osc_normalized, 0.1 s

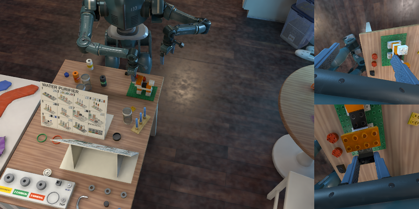R 428 63 129, 0 0 -100, 97 -24 0, 31. L 347 277 242, 0 0 -100, 83 -56 0, 110. Base. Camera 1680 146 1567, -58 4 -81, 1 100 4

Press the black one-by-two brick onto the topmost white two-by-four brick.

[0.001, 0.008, -0.003, 0.000, 0.000, 0.000, 1.00, 0.000, 0.000, 0.000, 0.000, 0.000, 0.000, -1.00, 0.000, 0.000, 0.000]
